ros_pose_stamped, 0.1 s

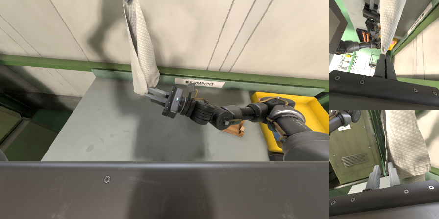R 388 59 287, 30 94 18, 95 -30 0, 20. L 452 81 537, -9 -70 -71, 99 -13 0, 2. Base. Head 0 58. Camera 119 0 602, 53 0 -85, 0 -100 0
right_pose: {position: {x: 0.3881, y: 0.0590, z: 0.2874}, orientation: {x: -0.518, y: -0.380, z: -0.619, w: 0.452}}
right_gripper: {position: 0.0204}
left_pose: {position: {x: 0.4519, y: 0.0808, z: 0.5375}, orientation: {x: 0.693, y: 0.611, z: -0.287, w: 0.254}}
left_gripper: {position: 0.0018}
base: {forward: 0.0000, left: 0.0000, turn_left: 0.000}
head: {pan: 0.001, tilt: 1.012}

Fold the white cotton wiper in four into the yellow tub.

left_pose: {position: {x: 0.4519, y: 0.0807, z: 0.5375}, orientation: {x: 0.693, y: 0.611, z: -0.287, w: 0.254}}
left_gripper: {position: 0.0000}
